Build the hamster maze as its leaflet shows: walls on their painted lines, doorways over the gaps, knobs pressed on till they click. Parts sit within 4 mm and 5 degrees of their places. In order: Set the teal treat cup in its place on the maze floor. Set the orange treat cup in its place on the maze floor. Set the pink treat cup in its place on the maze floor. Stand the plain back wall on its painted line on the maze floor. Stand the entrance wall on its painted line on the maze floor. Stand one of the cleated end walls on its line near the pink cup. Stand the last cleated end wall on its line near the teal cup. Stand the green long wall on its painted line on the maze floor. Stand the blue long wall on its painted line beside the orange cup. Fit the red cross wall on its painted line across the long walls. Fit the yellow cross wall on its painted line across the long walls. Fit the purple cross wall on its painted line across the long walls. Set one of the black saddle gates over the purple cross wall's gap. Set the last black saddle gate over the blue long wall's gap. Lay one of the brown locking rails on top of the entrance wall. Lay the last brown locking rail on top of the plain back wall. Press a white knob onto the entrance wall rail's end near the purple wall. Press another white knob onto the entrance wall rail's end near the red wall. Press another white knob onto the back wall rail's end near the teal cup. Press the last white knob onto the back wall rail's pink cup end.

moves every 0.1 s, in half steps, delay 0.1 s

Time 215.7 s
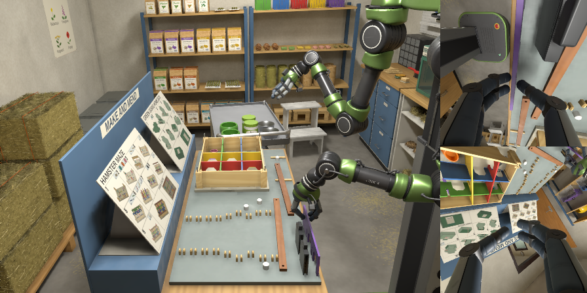C524 R559618649437551442548466419012t500485645i512514646m488514647e636640611 L571692519511597520401510507008t500513646i512488647m488488647e662642475

Lt500499500i500505500m500505500
Lt500493497i500505498m500505498
Lt500479488i500515492m500515492
L501498499t500468478i500524486m500524486
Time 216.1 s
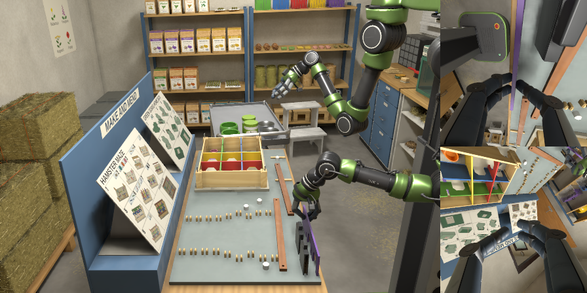C524 R559618649437551442548466419012t500485645i512514646m488514647e636640611 L571692519511597520401510507001t500510645i512492647m488492647e662642475

L501484499t500466476i500527484m500527484
L501466499
L503436500t500468478i500527484m500527484
L503408500
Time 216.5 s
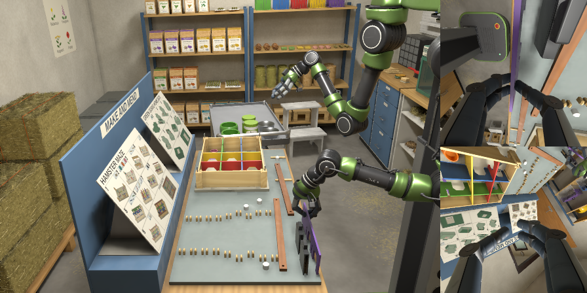C524 R559618649437551442548466419012t500485645i512514646m488514647e636640611 L571689519511597520401510507000t500508644i512492646m488492646e662642475

L501386499
L499380499500498500500
L489382502500492500500
L476392509499482499500
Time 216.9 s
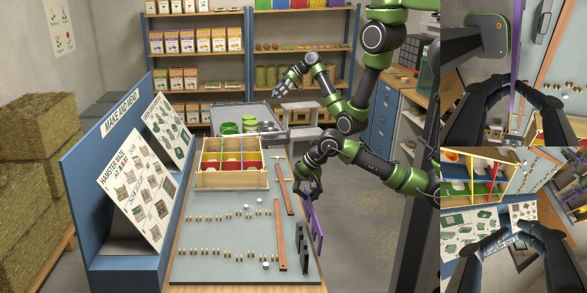C524 R559618649437551442548466419012t500485645i512514646m488514647e636640611 L570670519510597520401509506000t500508644i512492646m488492646e659642476

L453416520499466499500
L431446529499450499500
L415474536497438500500
L408488540497432500500
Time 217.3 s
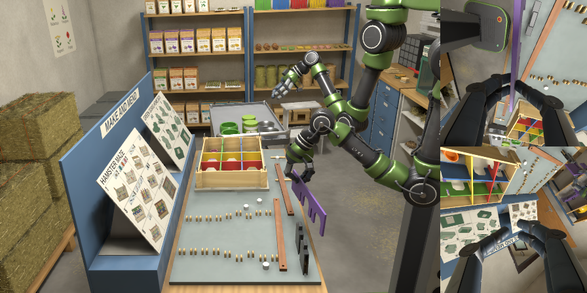C524 R559618649437551442548466419012t500485645i512514646m488514647e636640611 L561656523506597522402510484000t500508644i512492646m488492646e645643482

L404494541497430500500
L403496542497430500500
L401498541497430500500
L401498541497430500500
